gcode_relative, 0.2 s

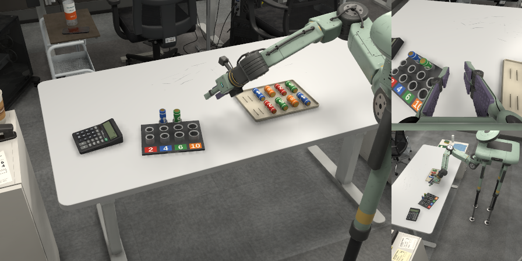R 690 349 125, 65 26 -72, 31 -95 -7, 33. Base. Camera -512 848 956, 75 -27 -61, -35 -94 -1

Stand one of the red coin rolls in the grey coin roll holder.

G91 G1 X2.5 Y-30.3 Z-0.5 A-2.0 B8.0 C-2.0 S32.6
